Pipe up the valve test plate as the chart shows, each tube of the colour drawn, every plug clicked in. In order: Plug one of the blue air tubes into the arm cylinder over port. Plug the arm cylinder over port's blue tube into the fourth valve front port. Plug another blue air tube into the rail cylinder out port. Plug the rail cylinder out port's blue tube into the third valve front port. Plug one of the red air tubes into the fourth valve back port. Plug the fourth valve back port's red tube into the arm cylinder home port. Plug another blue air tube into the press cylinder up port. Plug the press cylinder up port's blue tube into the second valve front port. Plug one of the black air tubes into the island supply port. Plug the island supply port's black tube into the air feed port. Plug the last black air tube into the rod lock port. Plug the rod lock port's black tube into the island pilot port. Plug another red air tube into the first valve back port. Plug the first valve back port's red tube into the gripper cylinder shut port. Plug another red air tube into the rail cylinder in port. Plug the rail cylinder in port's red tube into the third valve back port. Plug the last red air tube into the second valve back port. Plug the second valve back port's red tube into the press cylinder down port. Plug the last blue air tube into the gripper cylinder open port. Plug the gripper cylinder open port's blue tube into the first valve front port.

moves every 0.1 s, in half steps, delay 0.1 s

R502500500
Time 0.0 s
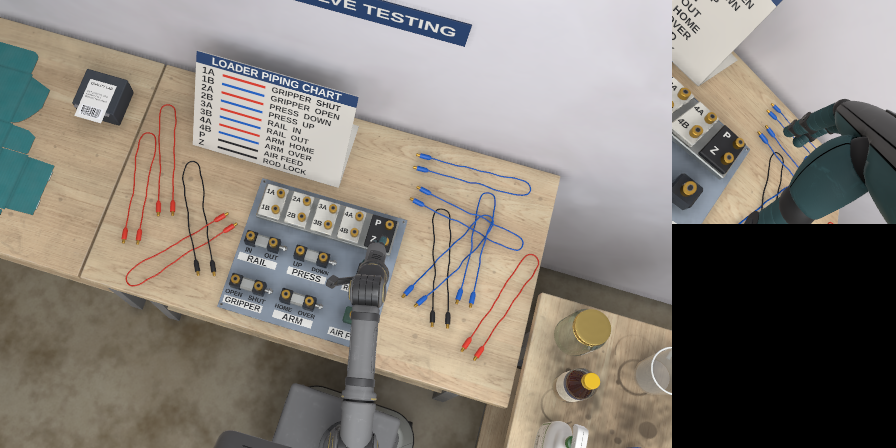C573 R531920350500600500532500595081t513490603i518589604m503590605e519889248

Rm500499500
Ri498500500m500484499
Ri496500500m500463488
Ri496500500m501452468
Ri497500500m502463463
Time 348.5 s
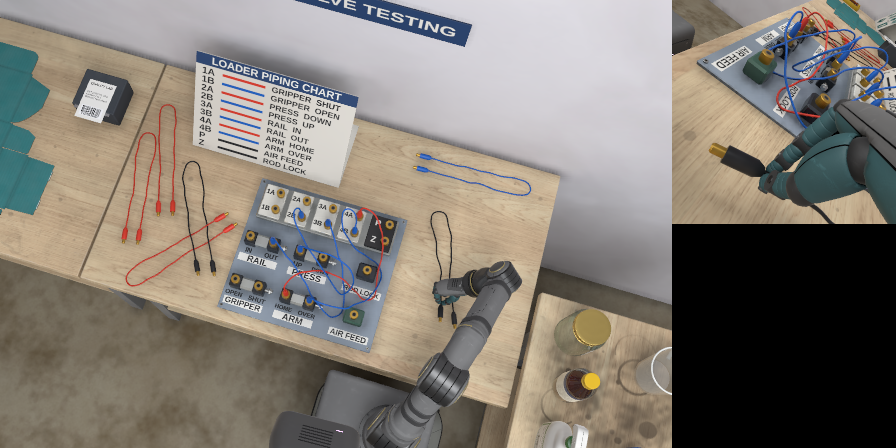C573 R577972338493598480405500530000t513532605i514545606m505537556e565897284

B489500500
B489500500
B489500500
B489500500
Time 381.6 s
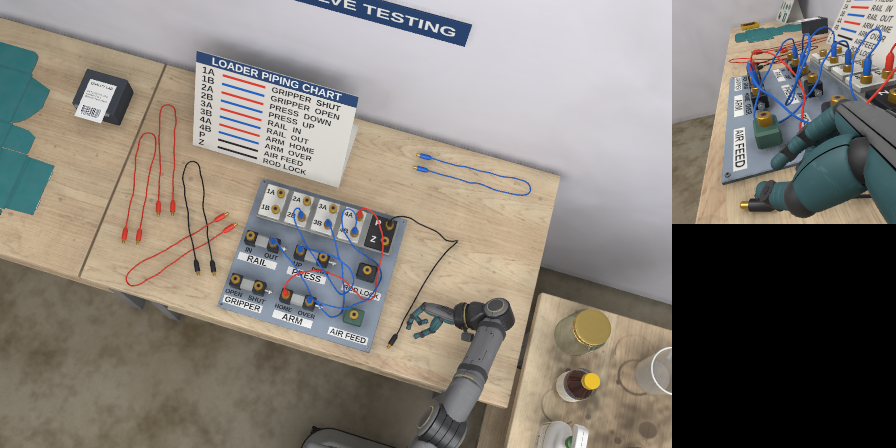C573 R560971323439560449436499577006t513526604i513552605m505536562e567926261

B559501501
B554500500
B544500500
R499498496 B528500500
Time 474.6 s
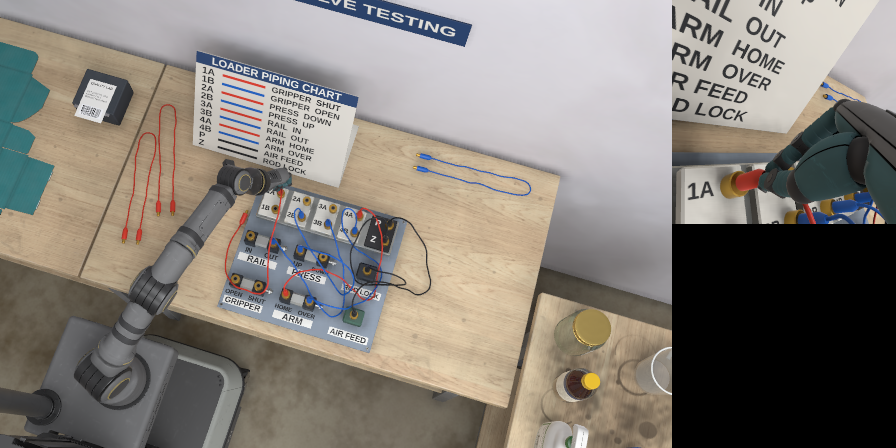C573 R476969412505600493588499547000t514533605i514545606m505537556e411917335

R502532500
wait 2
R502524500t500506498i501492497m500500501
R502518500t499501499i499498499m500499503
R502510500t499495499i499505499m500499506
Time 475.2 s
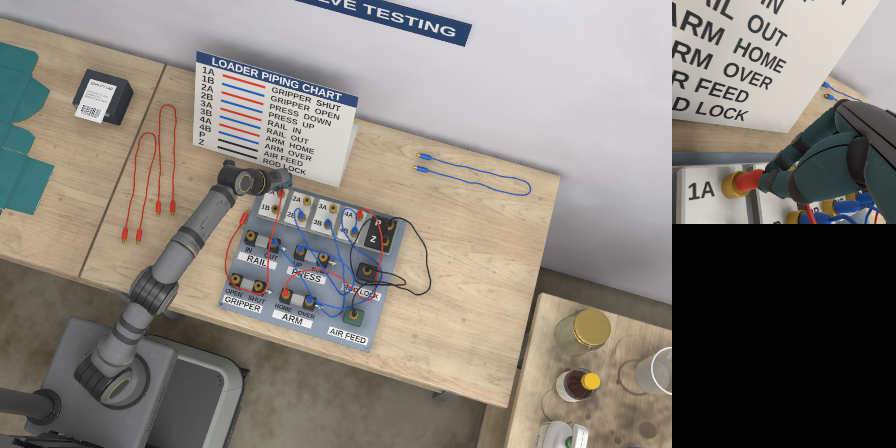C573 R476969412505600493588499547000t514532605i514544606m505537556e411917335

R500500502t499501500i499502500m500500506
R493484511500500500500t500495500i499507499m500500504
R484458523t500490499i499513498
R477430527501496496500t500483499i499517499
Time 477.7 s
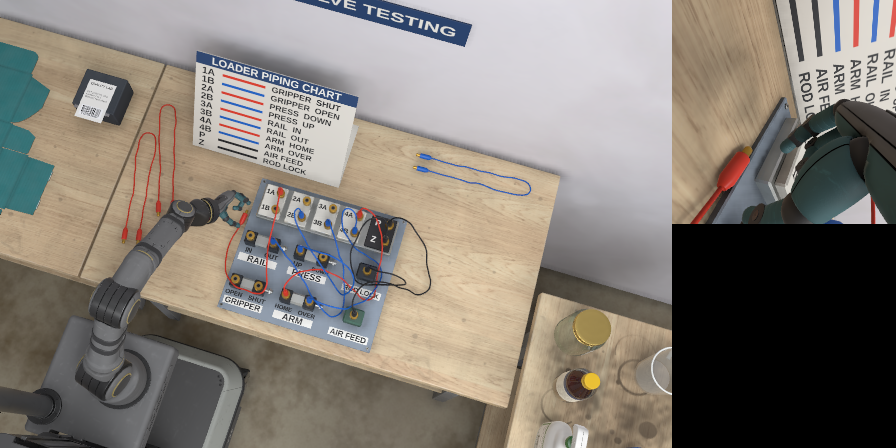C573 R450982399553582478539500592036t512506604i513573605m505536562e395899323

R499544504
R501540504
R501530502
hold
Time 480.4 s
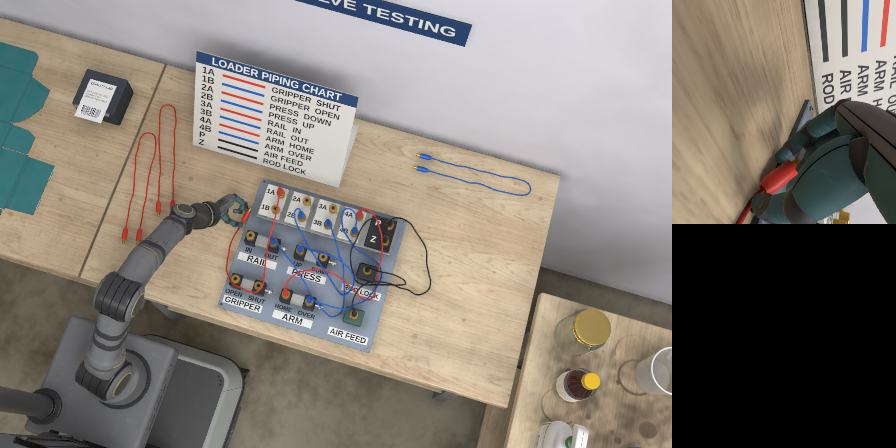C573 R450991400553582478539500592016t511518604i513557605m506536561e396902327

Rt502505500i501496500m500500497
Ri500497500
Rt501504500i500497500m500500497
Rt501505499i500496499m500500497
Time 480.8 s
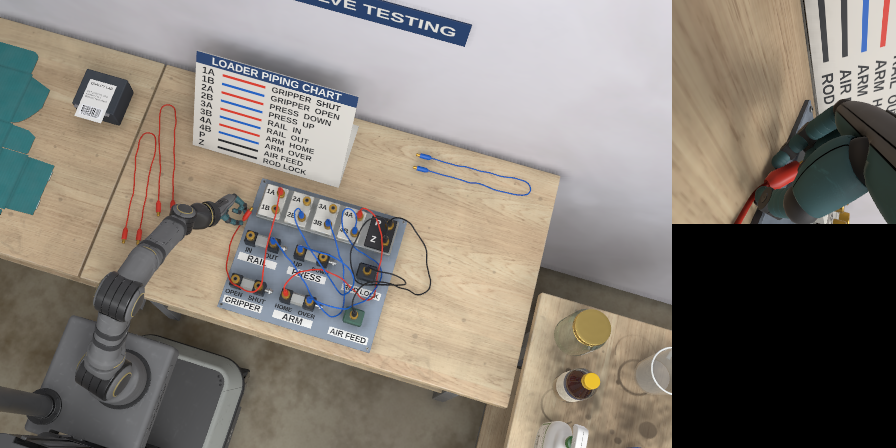C573 R450991400553582478539500592010t512522604i513553604m506536557e396902327

Rt501506499i500495499
Rt502506499m500500498
Rm500501498
Rt502505499i501497499
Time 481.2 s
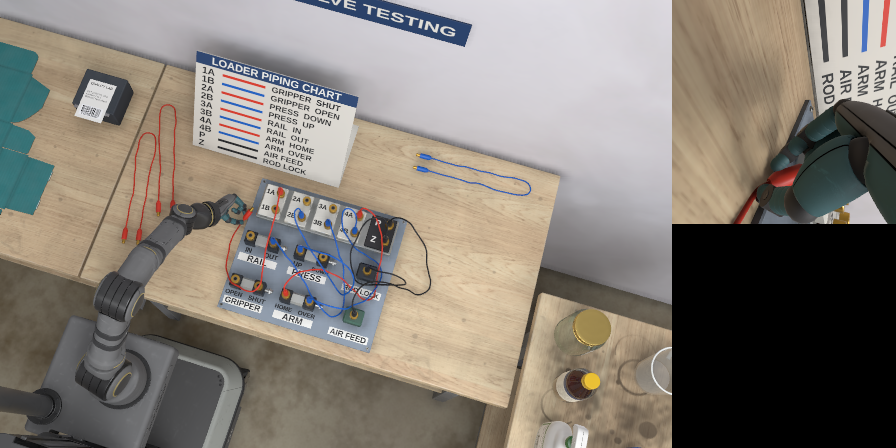C573 R450991400553582478539500592007t512524603i513550604m506536555e396902327

Rt502505499
Rt502505499
hold
Ri500498500
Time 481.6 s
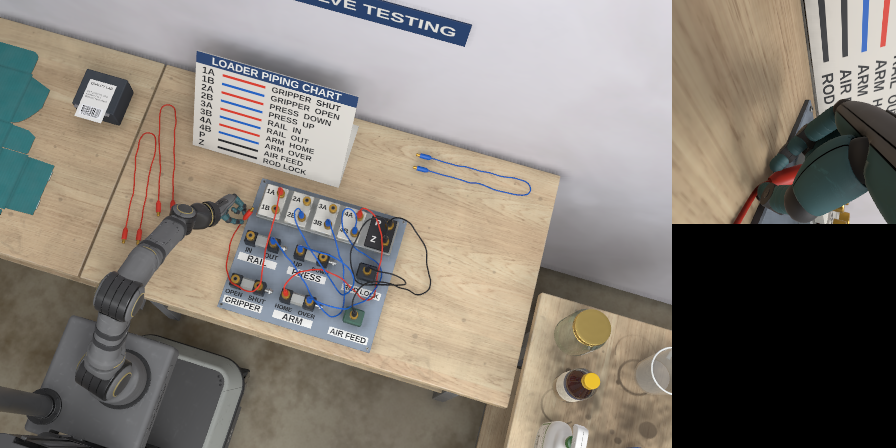C573 R450991400553582478539500592005t512525603i514549604m506537553e396902327

hold
hold
Rt502505499i500497499
hold
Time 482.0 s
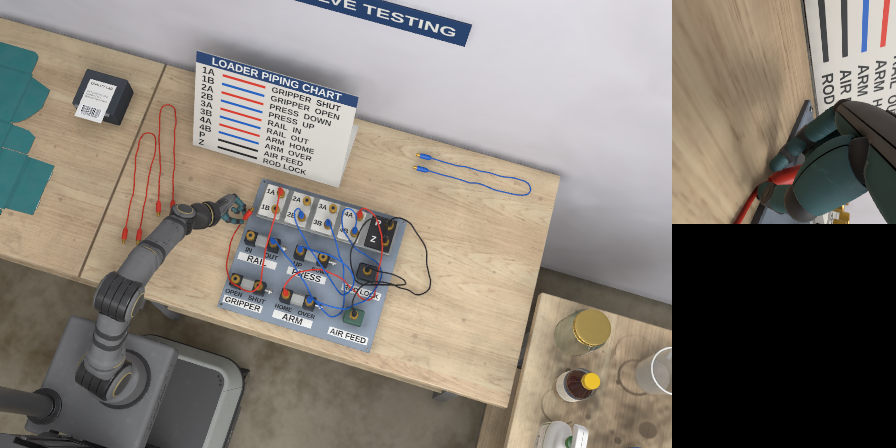C573 R450991400553582478539500592005t512525603i514549604m506537553e396902327

hold
hold
hold
hold
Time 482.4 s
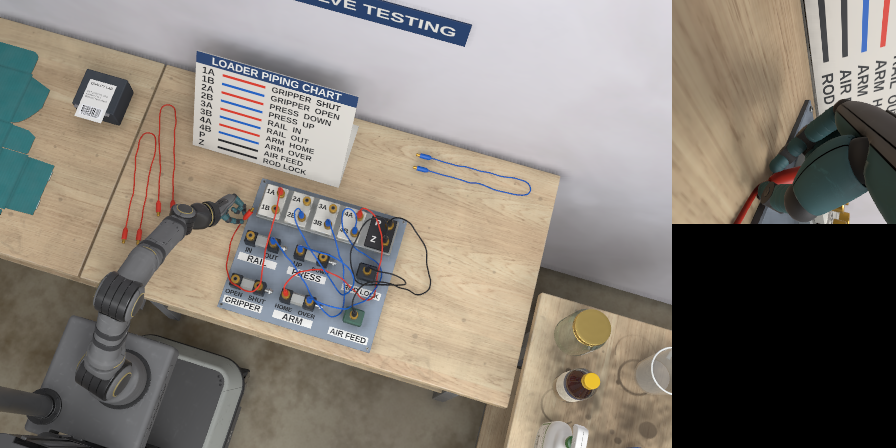C573 R450991400553582478539500592004t512526603i514548604m506537553e396902327

hold
hold
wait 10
R497500503
R493500504
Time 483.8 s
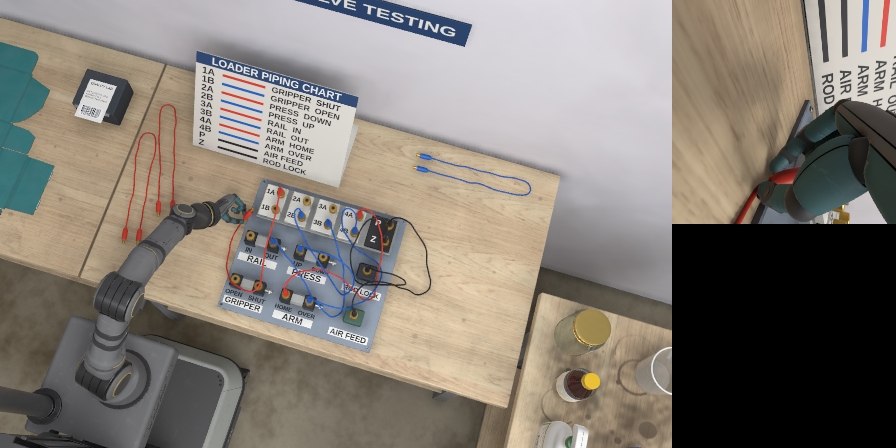C573 R450991400553582478539500592004t512526603i514548604m506537553e396902327

R484500508
R477500511
R472500512t501503500i500498500
R472500512
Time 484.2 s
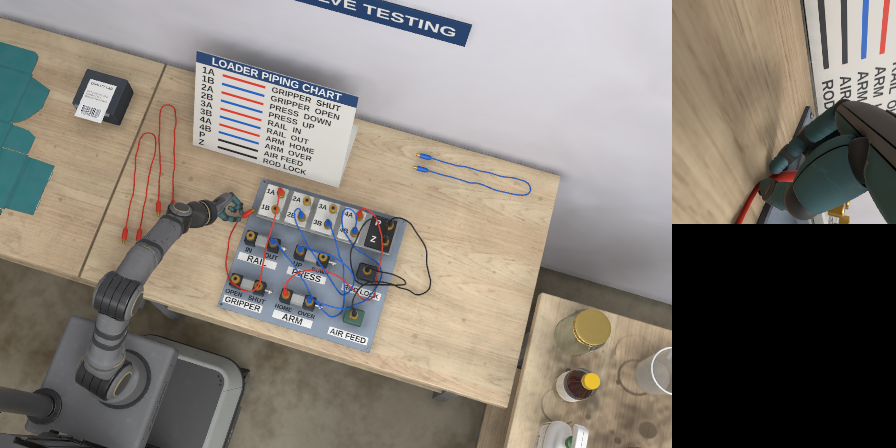C573 R448991401553582478539500592001t512528603i514547603m506537553e396902328

R477500511t501502500i500498500
R482500508t501503500i500497500
hold
Rt501503499i500497499
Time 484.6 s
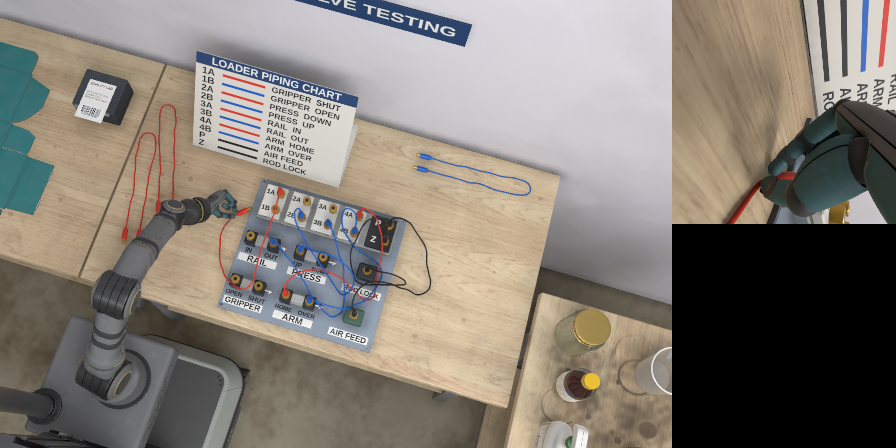C573 R443991403553582478539500592000t512531603i514545604m506537553e395902329

Rt501503499i500497499
hold
Ri500498500
hold
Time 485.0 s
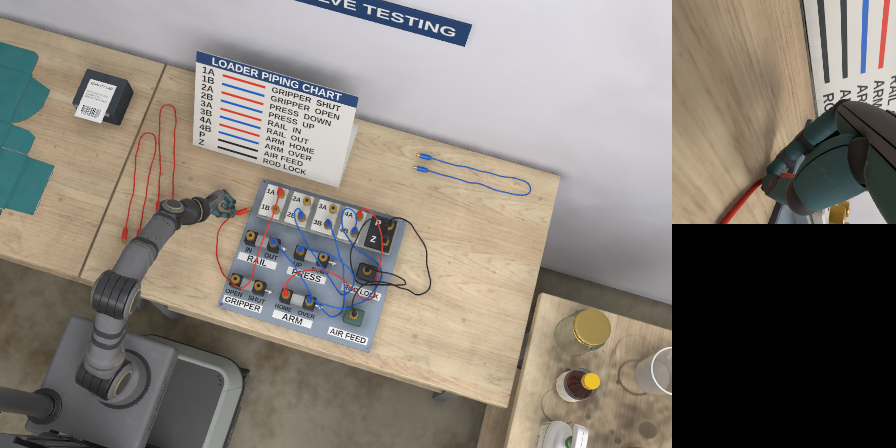C573 R443991403553582478539500592000t512532603i514543603m506537553e394902329

Rt501497502i499504502m500499509
Rt501500502i500501502
R502500500i500500502
Rt501502501i501497500
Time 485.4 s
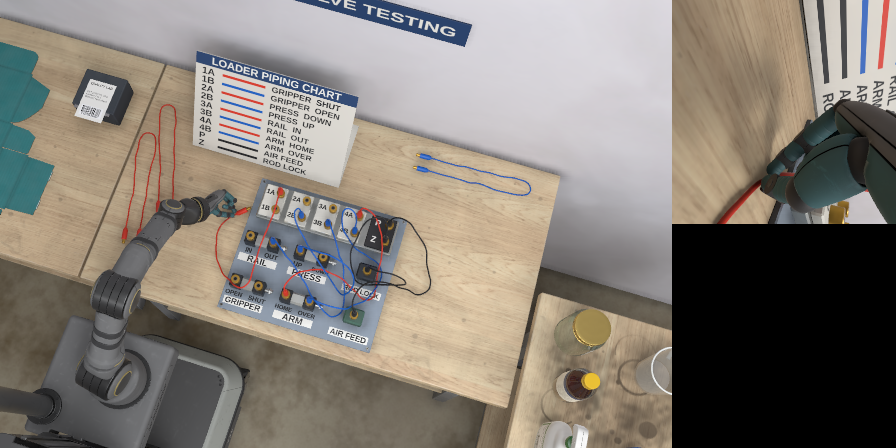C573 R443990403553582478539500592000t512532604i514545605m506536561e394902329

Rt501504500i501495498
Rt501505500i501495498
hold
Rt501507499
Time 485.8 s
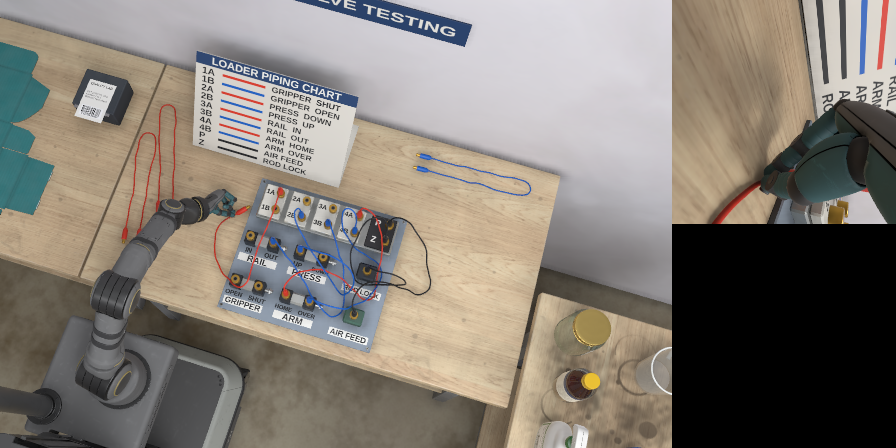C573 R443990403553582478539500592000t512533605i515541605m506536562e394902329

Rt501508499
Rt501506498i500495498
Rt502510497i501491497m500500498
Rt502511496i501490496m500500497
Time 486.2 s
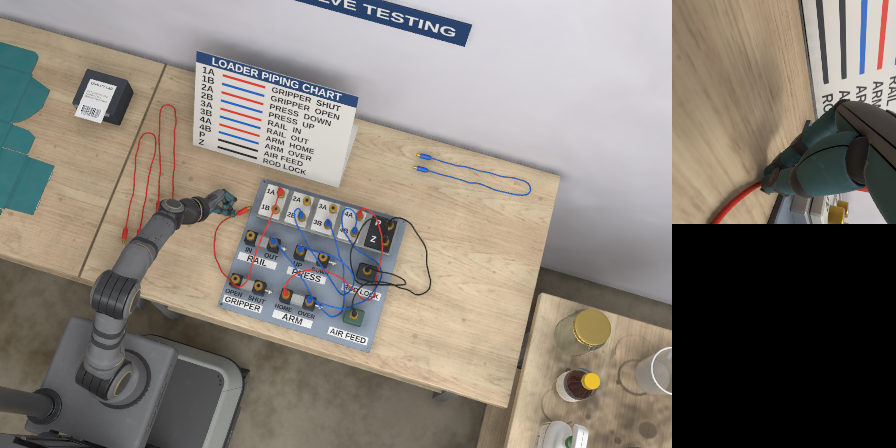C573 R443990403553582478539500592000t511533606i514541605m506536562e394902329

hold
Rm500500497
R502502500m500500497
hold
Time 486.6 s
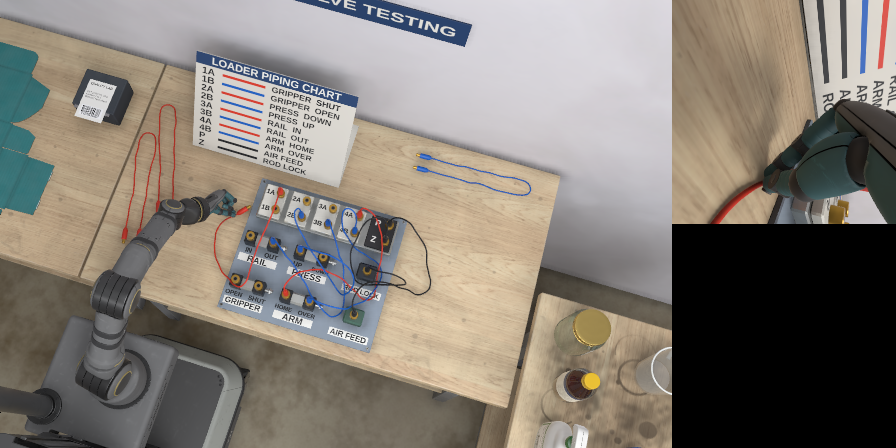C573 R443991403553582478539500592000t510534605i514541605m506537559e394902329

Rm500500497
hold
Rm500500497
Rm500501498
hold
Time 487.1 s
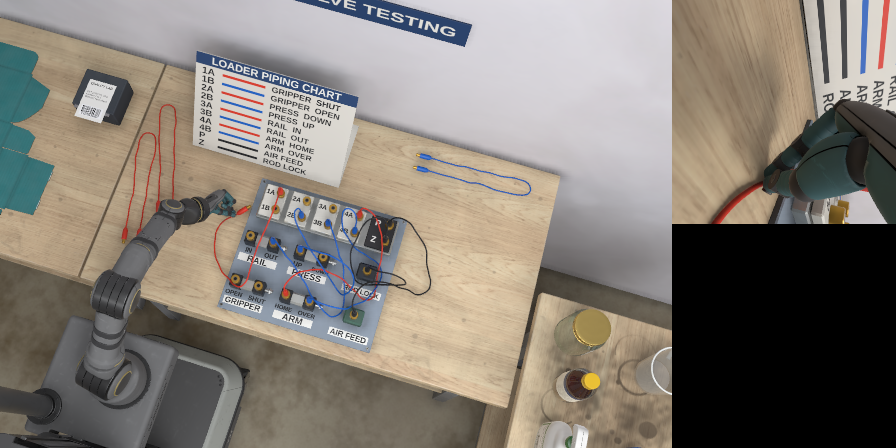C573 R443991403553582478539500592000t510534605i514540605m506537554e394902329

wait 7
Rt503505498i501496498m500500501
Rt503490500i499513502m500499504
Rt502476500i498528501m500499507
Rt502472499i498531500m500499507
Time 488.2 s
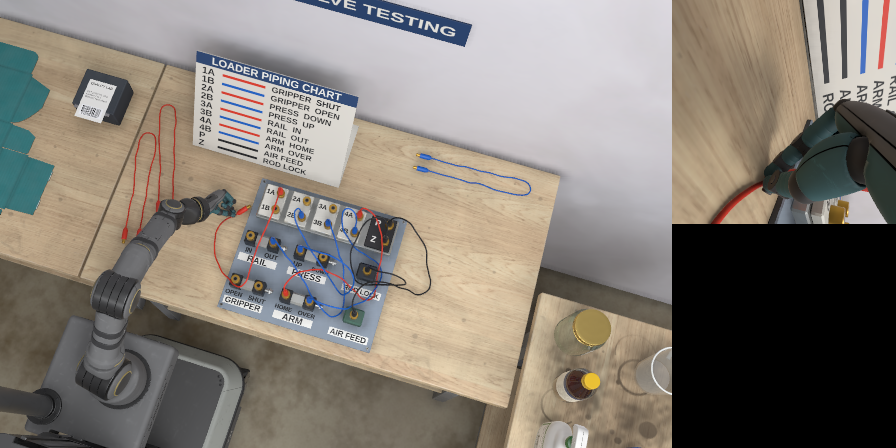C573 R443991403553582478539500592000t510533605i514542605m506537555e394902329

Rt502473499i499529498m500500502
Rt503479497i500517497m499500503
Rt503484498i500504500
Rt503489498i500498501m500500502
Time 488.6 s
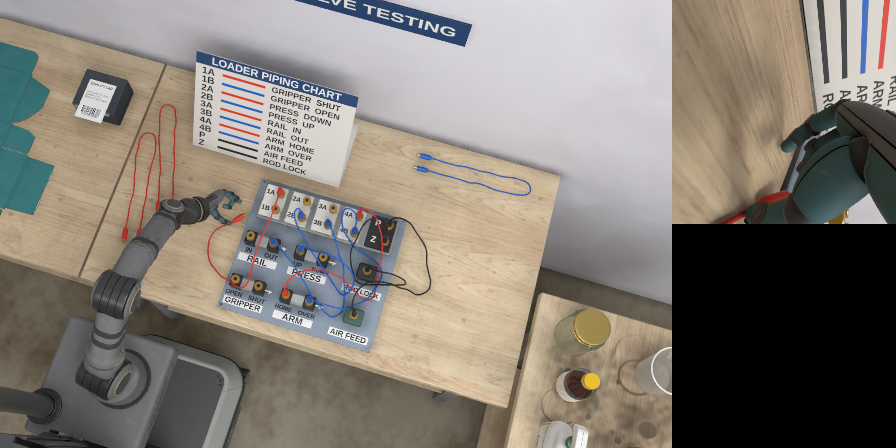C573 R443991403553582478539500592037t511506604i513575604m505536560e394902329

R500498500t503494499i500496501
R502496500t503498500
R502478500t502501501
R502454500502500500500t502504501i500499500
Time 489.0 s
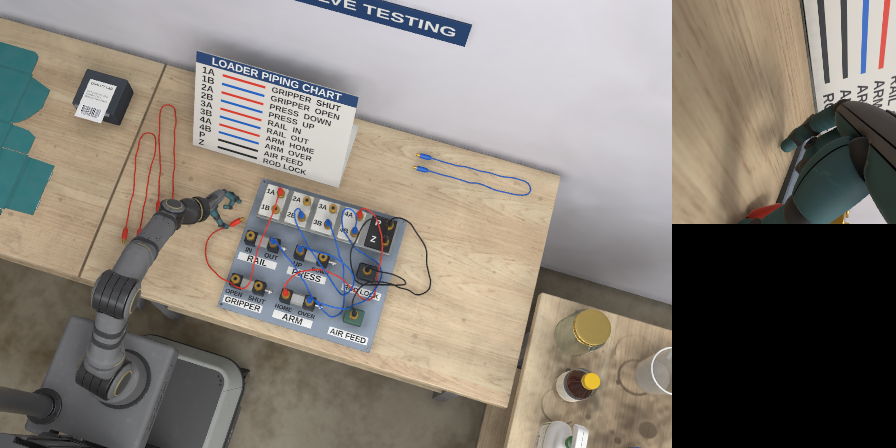C573 R443991403553582477539500592046t513497602i513573605m505536562e394902329

R502420500501500502500t500506501
R502392500503504505500t498503501i500498500
R499376504507516514500t498508501i500493500
R496374509514530526500t498512501i500487500
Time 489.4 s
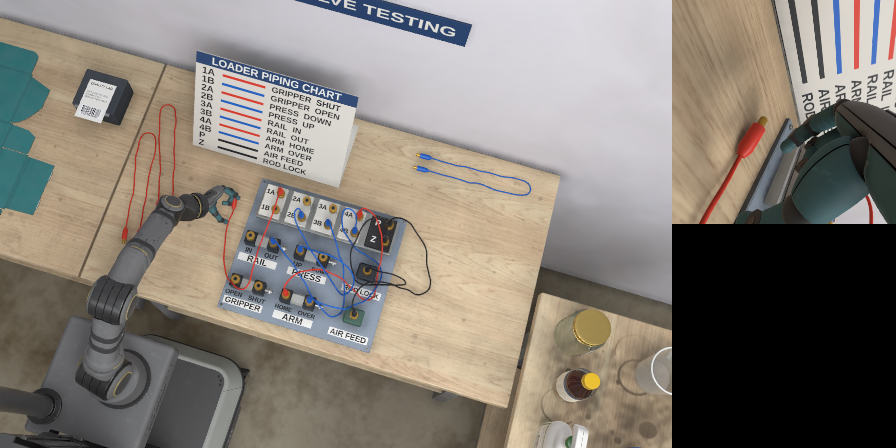C573 R443981403552582478539500592040t514501604i513572605m505536562e393898324

R492392517522542538500t499513500i500487500
R487420521528550546500t500510500i500488500
R482450524532554547500t500509500i500495500
R478470530537556544500t500509500i500495500
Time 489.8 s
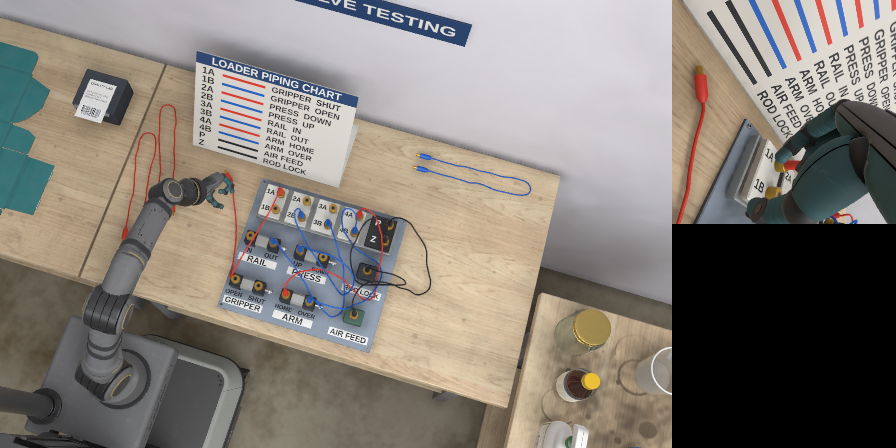C573 R441963405533592479556499583021t512514604i513559605m506536562e393896320

R476484531538554538500t500510500i500496500
R476492531539550534500t500501500
R479498526535542527500t500499500i500499500
R483500521528534521500t500503500i500499500
